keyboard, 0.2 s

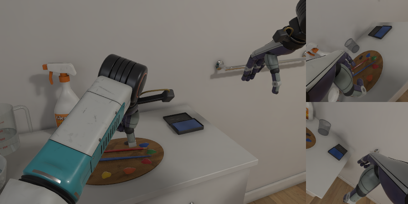R 310 212 622, 0 100 0, -36 0 93, 93, tips 15 -10 122, 21 103 119, 4 105 123, -13 105 119, -28 101 98. L -61 310 488, 0 100 0, 19 0 -98, 23, tips 16 -19 106, 16 -77 105, 7 -36 86, -8 -32 78, -18 -32 70. Camera 435, 0 40 92, 100 1 0

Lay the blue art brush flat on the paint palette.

esc
